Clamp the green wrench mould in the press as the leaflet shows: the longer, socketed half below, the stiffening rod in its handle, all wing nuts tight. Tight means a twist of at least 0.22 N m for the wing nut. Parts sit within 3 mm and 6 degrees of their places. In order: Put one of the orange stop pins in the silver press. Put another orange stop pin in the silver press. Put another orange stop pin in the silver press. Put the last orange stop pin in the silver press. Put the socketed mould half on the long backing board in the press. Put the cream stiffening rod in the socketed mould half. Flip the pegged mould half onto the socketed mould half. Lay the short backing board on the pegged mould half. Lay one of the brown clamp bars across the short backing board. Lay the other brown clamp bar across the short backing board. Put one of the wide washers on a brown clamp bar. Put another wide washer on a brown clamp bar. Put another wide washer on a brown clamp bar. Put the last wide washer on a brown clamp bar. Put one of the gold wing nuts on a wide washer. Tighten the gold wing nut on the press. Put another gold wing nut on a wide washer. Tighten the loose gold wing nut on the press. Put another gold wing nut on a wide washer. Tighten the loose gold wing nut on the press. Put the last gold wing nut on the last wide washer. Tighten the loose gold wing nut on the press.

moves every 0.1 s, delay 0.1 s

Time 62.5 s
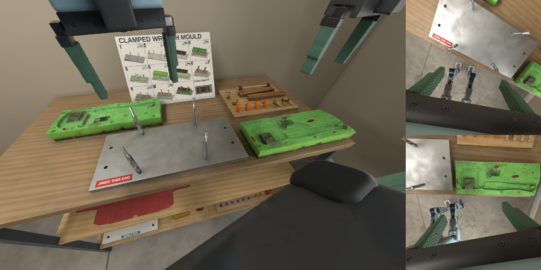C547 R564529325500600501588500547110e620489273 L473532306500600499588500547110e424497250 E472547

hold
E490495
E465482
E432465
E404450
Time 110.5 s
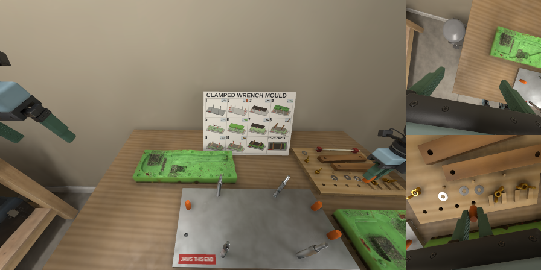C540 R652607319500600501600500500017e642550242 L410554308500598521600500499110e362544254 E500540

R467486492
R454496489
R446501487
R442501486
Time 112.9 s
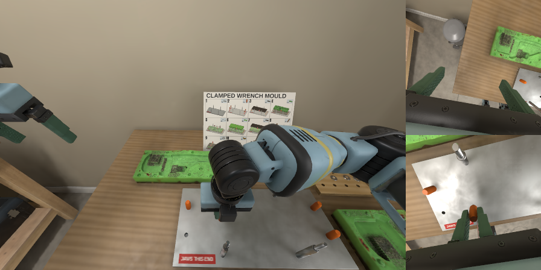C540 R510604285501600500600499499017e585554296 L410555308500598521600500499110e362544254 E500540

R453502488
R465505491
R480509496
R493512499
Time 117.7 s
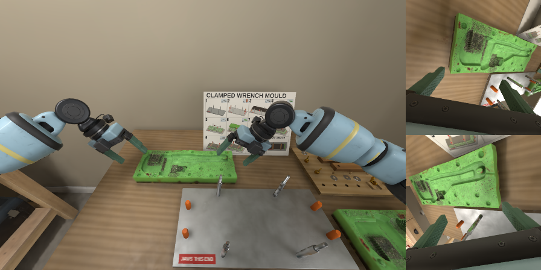C540 R527598331450587500587550499110e612563281 L437598332550587499587450499110e372564267 E500540

hold
hold
R499506504 L502506504
R498514510500501499500 L504514509500500502500
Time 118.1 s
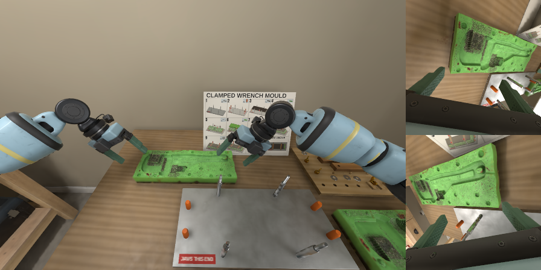C540 R527598331450587500587550499110e612563281 L437598332550587499587450499110e372564267 E500540

R496525518500501497500 L508526516500500504500
R495533524501500495500 L511535521501500504500
R494537521501500496500e480509510 L511538518501501504500
R494535513500501497500 L508535511500500504500
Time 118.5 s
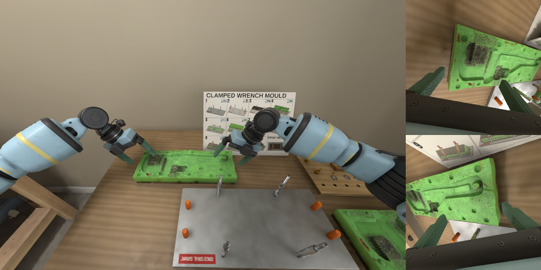C540 R525610339455589500589545498110e606566284 L441611339546589499589454498110e377568272 E500540

R496527506500501498500 L506527506
R496519502501500498500 L504520502500500501500
R496512501 L503512501501500501500
R495507500 L505507500501500501500
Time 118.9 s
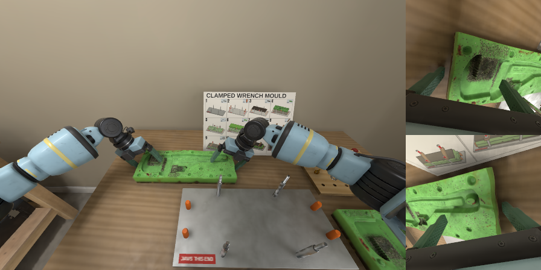C540 R523621342458591501591542498110e601570287 L444622342543590499590457498110e382573275 E500540

R492502500500500501500 L509502499500500500500
R488500500500500503500 L512499500500500498500
R486499500500500505500 L512499500500500495500e501500502
R482498500500500507500 L516498500500500493500
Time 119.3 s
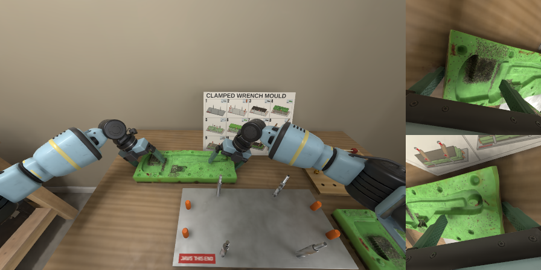C540 R521622342458591501590542498110e599571287 L446623342542591499591458499110e383574276 E500540

R481498500 L517498500500501493500
R481498500501499507500
hold
hold
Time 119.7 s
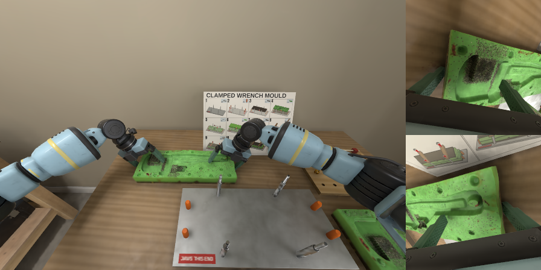C540 R521622342458591501591542496110e598571288 L446623342543590499590457499110e383573276 E500540

R481495499 L517496500
R482493499 L517493500500501494500
R482488499 L516489500
R483484499 L516484500501501493500
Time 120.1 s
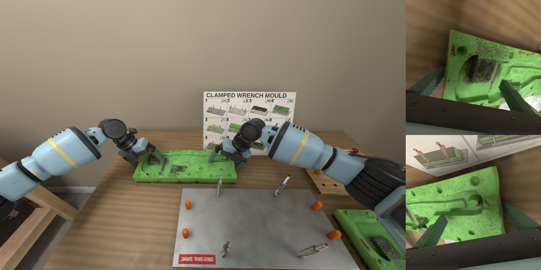C540 R521622342458591501591542496110e599571287 L446622342542591499591458499110e383573275 E500540

R484483498501499507500 L515484499
R486486498 L515487498501501494500
hold
hold
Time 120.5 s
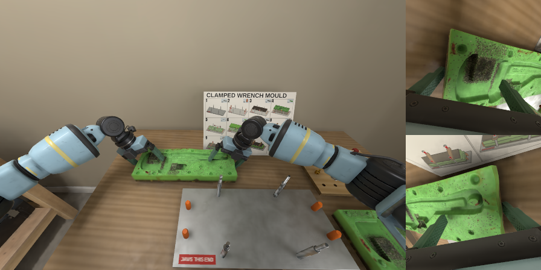C540 R521619342458591501591542497110e599570287 L446620342542591499591458499110e383572275 E500540

R485491498501499506500
hold
hold
hold
